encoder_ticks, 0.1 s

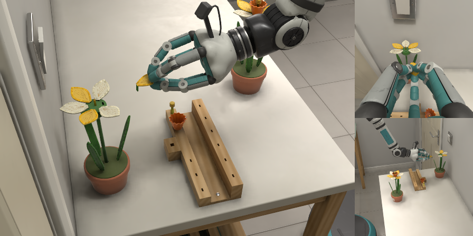R joints 7 53 101 -8 -48 146, 812 -71 228, 95 -2 -30, -25 -61 -75, 4, tips 0 -12 146, 11 -4 145, 8 11 146, -1 5 145, -9 -2 149. Torso joints 807. Base. Camera 945 543 704, -20 -71 -68, -96 27 0
2131,2656,3200,1961,1506,3705,4,0,-12,146,11,-4,145,8,11,146,-1,5,145,-9,-2,149,807,0,0,2048

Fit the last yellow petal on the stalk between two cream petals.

2115,2670,3136,1954,1551,3714,0,0,-2,141,-1,0,137,-1,-1,137,4,-6,137,11,4,135,807,0,0,2048
